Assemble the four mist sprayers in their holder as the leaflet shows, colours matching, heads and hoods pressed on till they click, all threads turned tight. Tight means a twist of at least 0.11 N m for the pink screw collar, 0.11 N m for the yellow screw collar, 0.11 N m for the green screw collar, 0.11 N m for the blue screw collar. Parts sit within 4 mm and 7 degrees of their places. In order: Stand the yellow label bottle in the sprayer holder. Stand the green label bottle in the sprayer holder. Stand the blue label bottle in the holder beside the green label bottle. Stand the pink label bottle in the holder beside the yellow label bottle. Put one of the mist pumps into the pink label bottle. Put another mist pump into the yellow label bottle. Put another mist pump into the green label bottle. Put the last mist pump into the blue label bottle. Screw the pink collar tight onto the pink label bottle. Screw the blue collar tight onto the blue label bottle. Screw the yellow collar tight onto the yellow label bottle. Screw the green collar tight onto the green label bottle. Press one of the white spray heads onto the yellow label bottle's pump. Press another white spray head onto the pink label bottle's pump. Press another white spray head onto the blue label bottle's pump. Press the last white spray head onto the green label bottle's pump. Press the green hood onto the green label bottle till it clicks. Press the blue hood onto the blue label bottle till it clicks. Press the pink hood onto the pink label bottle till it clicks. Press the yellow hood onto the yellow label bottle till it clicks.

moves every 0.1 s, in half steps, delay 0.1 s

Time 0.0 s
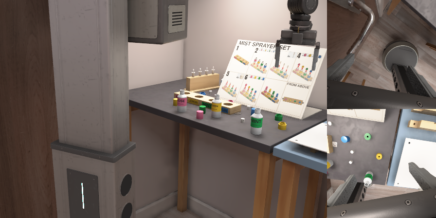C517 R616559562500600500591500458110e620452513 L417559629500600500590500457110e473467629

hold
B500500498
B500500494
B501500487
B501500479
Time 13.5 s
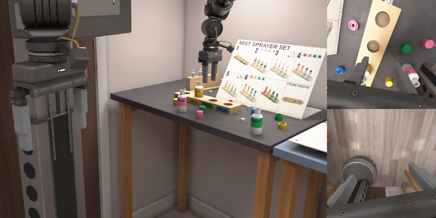C517 R457559393500600500449500414110e407452394 L551584618500600500435500424053e562485567

L556500372500530500500
L557500370500530500500
L557500370500530500500e440478410
L557502370500530500500e446478428
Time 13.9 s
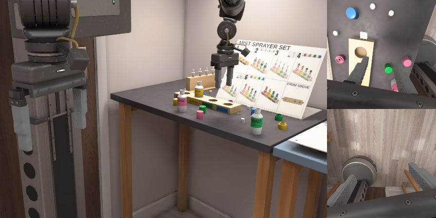C517 R457559393500600500449500414110e407452394 L562584593500600500421500439053e551483542

L558502369498530499500e451482440
L558504369498528499500
L556506375500526500500
L552510382500522500500
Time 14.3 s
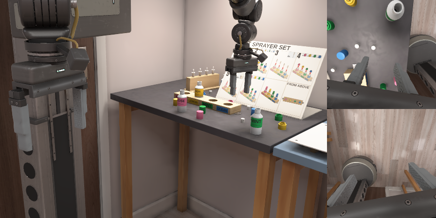C517 R457559393500600500449500414110e407452394 L573585568500600500411500455053e541480530

L545512400500516500500
L532516431498510499500
L519514459
L509508484498502499500
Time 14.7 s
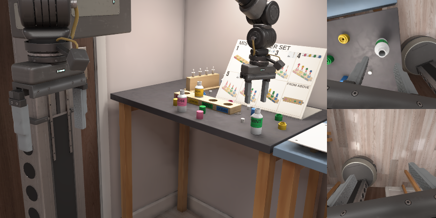C517 R457559393500600500449500414110e407452394 L582587548499600501406500466053e537482526

L503502497
hold
hold
L500516500
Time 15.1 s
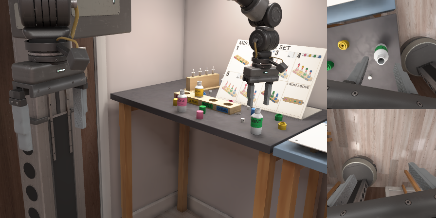C517 R457559393500600500449500414110e407452394 L583588546500600500406500467053e537483526

L502534501
L500554503
L502562501
L500558500
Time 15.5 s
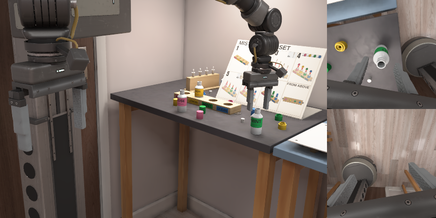C517 R456559393500600500449500414110e407452394 L583593546500600500406500467053e538487527

L500542500500500500460
L500524500500500500460
L499510502500500500460
L500502500498500499463
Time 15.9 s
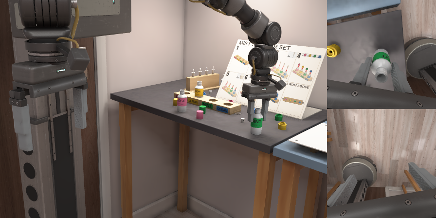C517 R457559393500600500449500414110e407452394 L583602546499600500406500467037e539493529

L499500502
L498488506500500500500
L494476516
L485468545
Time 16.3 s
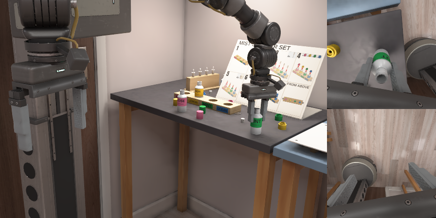C517 R457559393500600500449500414110e407452394 L583602547500600500406500467036e539493528

L472470576
L461474608
L456478627
L455482634
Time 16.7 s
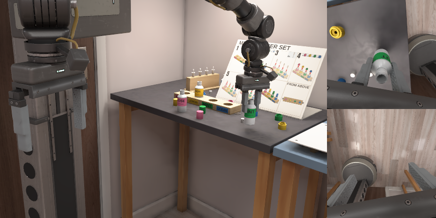C517 R456559393500600500449500414110e407452394 L578596559500600500406500467036e540489529

L455486634
L453486636
L452486638
L452488635
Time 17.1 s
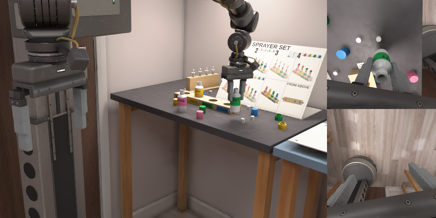C517 R457559393500600500449500414110e407452394 L570593585500600500406500467036e548490539

L452492635e556508605
L454496632e551514611
L458500621e542518611
L467506595e529518590
